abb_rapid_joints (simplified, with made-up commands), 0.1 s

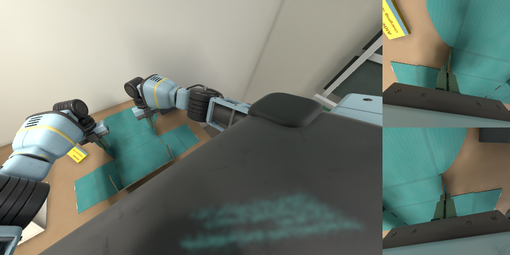R joints 85 5 -67 37 69 -97 32, 577 -121 56, -25 2 -97, -3 -100 -1, 2. L joints 87 0 -67 30 67 -95 25, 586 112 57, -24 0 -97, -4 -100 1, 2. Torso joints 475. Base. Camera 126 -43 586, 48 -35 -80, -59 -81 0
T_ROB_R: MoveAbsJ [85.3,4.8,-67.2,37.5,68.6,-96.6,31.5], v10, fine, tool0;
T_ROB_R: g_MoveTo 2.3;
T_ROB_L: MoveAbsJ [87.0,0.3,-67.1,29.6,67.0,-95.1,24.7], v10, fine, tool0;
T_ROB_L: g_MoveTo 2.4;
Set_torso [474.7];
Set_base [0.0,0.0,0.0];

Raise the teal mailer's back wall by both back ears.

T_ROB_R: MoveAbsJ [85.3,4.9,-67.4,37.4,68.4,-96.8,31.5], v30, fine, tool0;
T_ROB_R: g_MoveTo 0.0;
T_ROB_L: MoveAbsJ [87.0,0.4,-67.3,29.4,66.7,-95.3,24.7], v30, fine, tool0;
T_ROB_L: g_MoveTo 0.0;
Set_base [0.0,-0.1,0.0];
